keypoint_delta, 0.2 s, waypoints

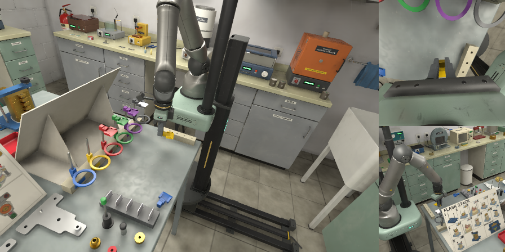R -47 511 647, -1 100 -1, 4 1 100, 13. Base. Camera 591, 8 58 81, 99 -14 0

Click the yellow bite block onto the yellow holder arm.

R471463462499500515501499489 B500500500
